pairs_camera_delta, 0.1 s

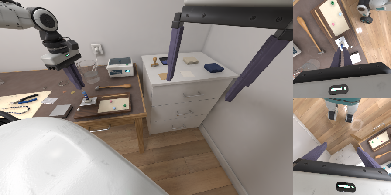R 123 -34 238, 0 72 69, -83 -39 40, 128. L -332 -59 489, -1 72 69, -19 68 -71, 11. Camera 449, 0 -72 -69

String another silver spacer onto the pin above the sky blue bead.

R: position x=+0 y=+0 z=+0 | L: position x=+1 y=+3 z=+4 rotation rx=+0.2 ry=+0.1 rz=-0.1 grip=-4
